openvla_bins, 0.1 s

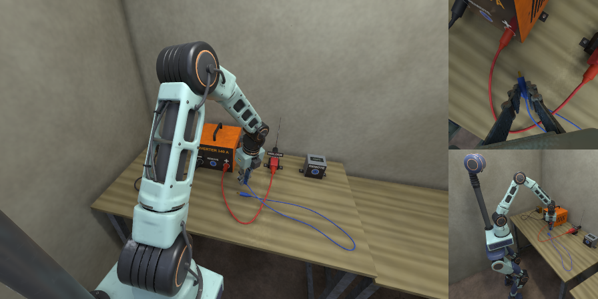R 84 130 876, -8 71 70, 84 -33 43, 16. Base. Camera 700, -1 -80 -60

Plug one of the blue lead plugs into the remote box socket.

140 130 121 130 149 143 0 128 128 128
